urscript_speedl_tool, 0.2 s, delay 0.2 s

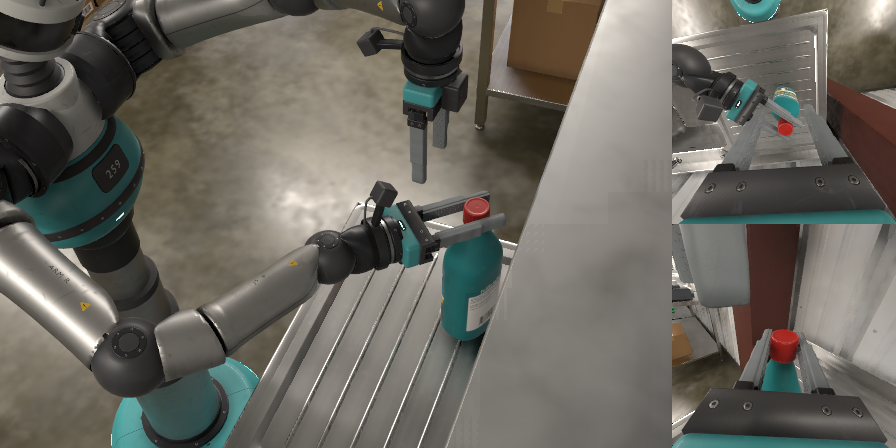R 143 791 699, 93 7 35, 35 0 -94, 34. L 66 712 727, 0 100 0, 45 0 89, 58. Camera 1948, -6 75 66, 100 8 0

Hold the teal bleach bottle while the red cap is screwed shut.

speedl(in_tool([-0.013, 0.069, 0.067, -0.13, -0.01, 0.02]), a=5) # right
rq_move(177) # right
speedl(in_tool([0.000, 0.000, 0.000, 0.00, 0.00, 0.00]), a=5) # left
rq_move(69) # left
